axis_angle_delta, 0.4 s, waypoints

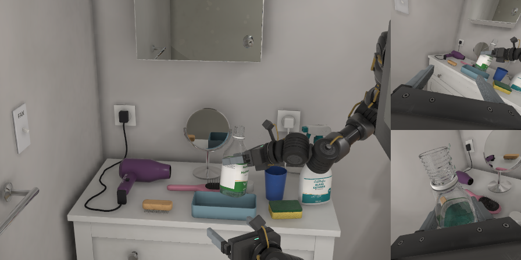R 470 -474 179, 88 -33 -33, -40 -90 -16, 68. L 453 -96 166, 57 -82 -4, -82 -57 0, 100. Camera 412 950 800, 11 -93 -35, -99 -12 0

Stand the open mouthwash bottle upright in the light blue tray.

right position: 0.8 0.9 -0.2; rotation: -0.72 0.31 0.62 10.1; gripper: 6.5
left position: 0.0 0.0 0.0; rotation: -0.80 -0.59 0.11 0.2
